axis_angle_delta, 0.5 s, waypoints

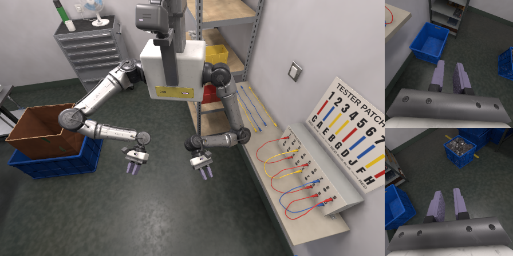R 476 -165 174, 86 -19 -47, -21 -98 0, 21. L 461 209 176, 75 46 -47, 53 -85 0, 21. Base. Camera 843 206 1004, -63 -10 -77, -12 99 -3

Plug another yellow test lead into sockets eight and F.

right position: 0.0 0.1 0.0
left position: 0.0 0.0 0.0
base: 0.1 -0.5 4.9
